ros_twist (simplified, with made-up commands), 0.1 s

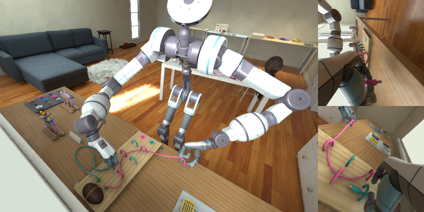R 766 -38 73, 9 0 -100, 1 100 0, 14, tips 24 34 133, 26 82 135, 8 54 93. L 510 301 57, 82 0 -57, -1 100 -1, 3, tips 23 -40 134, 27 -72 136, 9 -55 82. Base. Camera 1014 422 813, -69 -43 -59, -57 82 5

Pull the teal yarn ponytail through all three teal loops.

right_twist: {linear: {x: -0.055, y: -0.016, z: -0.025}, angular: {x: -0.01, y: -0.54, z: 0.01}}
right_gripper: {position: 0.014}
right_thumb: {thumb_x: 0.000, thumb_y: 0.000, thumb_z: 0.000}
right_index: {index_x: 0.000, index_y: 0.000, index_z: 0.000}
right_middle: {middle_x: 0.000, middle_y: 0.000, middle_z: 0.000}
left_twist: {linear: {x: 0.000, y: 0.000, z: 0.000}, angular: {x: 0.00, y: 0.00, z: 0.00}}
left_gripper: {position: 0.000}
left_thumb: {thumb_x: 0.000, thumb_y: 0.000, thumb_z: 0.000}
left_index: {index_x: 0.000, index_y: 0.000, index_z: 0.000}
left_middle: {middle_x: 0.000, middle_y: 0.000, middle_z: 0.000}
cmd_vel: {linear: {x: 0.000, y: 0.000}, angular: {z: 0.00}}
